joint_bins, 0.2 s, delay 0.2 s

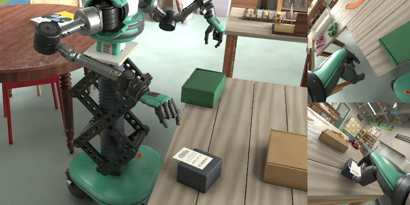R joints 98 119 -115 119 2 -19 81, 409 -548 949, 47 -17 -87, 83 -24 50, 22, tips 15 21 125, 15 72 126, 6 44 74, -10 40 66, -22 39 59. L joints 30 42 -16 126 42 -107 36, 429 225 974, -22 1 -98, -98 0 22, 21, tips 15 -21 124, 15 -72 126, 6 -43 74, -10 -40 66, -21 -39 59. Torso joints 278. Base. Camera 669 -1776 1710, -23 85 -48, 96 27 3

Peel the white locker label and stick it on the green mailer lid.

131 130 126 127 124 130 128 58 128 128 128 128 128 128 128 128 128 128 128 128 128 128 128 128 128 128 128 128 128 128 56 128 128 128 128 128 128 128 128 128 128 128 128 128 128 128 128 128 128 128
